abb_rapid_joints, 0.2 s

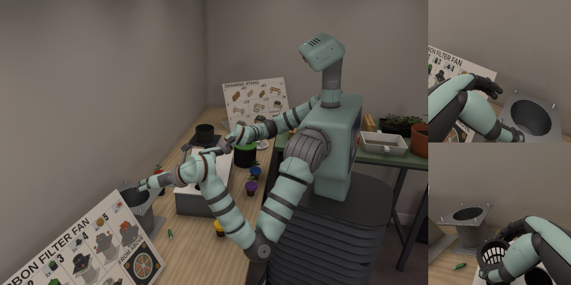R joints 65 3 -59 97 38 -75 126, 416 250 187, -7 76 -64, 99 10 1, 49, tips 13 9 104, 18 70 105, 3 70 105. L joints 11 39 41 126 73 -107 104, 445 482 262, 66 -39 -64, -50 -87 0, 66, tips 13 0 104, 20 -78 105, 5 -79 105. Torso joints 247. Base. Camera -124 1075 829, 45 -76 -47, -87 -50 -1
T_ROB_R: MoveAbsJ [64.7,3.4,-58.5,96.9,37.7,-75.4,126.4], vmax, fine, tool0;
T_ROB_R: g_MoveTo 48.5;
T_ROB_R: Set_thumb [12.8,8.8,104.4];
T_ROB_R: Set_index [17.5,69.8,105.4];
T_ROB_R: Set_middle [3.4,70.0,105.3];
T_ROB_L: MoveAbsJ [11.2,38.8,41.5,126.2,73.1,-106.9,104.3], vmax, fine, tool0;
T_ROB_L: g_MoveTo 66.2;
T_ROB_L: Set_thumb [13.2,0.2,104.5];
T_ROB_L: Set_index [20.2,-78.4,104.9];
T_ROB_L: Set_middle [5.5,-78.6,105.2];
Set_torso [246.9];
Set_base [0.0,0.0,0.0];

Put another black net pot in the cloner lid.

T_ROB_R: MoveAbsJ [64.3,3.4,-59.0,96.3,37.2,-74.2,125.8], vmax, fine, tool0;
T_ROB_R: g_MoveTo 33.9;
T_ROB_R: Set_thumb [13.2,19.0,103.5];
T_ROB_R: Set_index [17.8,62.4,104.4];
T_ROB_R: Set_middle [3.5,67.9,104.2];
T_ROB_L: MoveAbsJ [11.2,38.8,41.5,126.2,73.1,-106.9,104.2], vmax, fine, tool0;
T_ROB_L: g_MoveTo 66.5;
T_ROB_L: Set_thumb [13.2,0.4,104.4];
T_ROB_L: Set_index [20.1,-78.6,104.9];
T_ROB_L: Set_middle [5.4,-79.5,105.2];
Set_base [0.0,0.1,0.0];
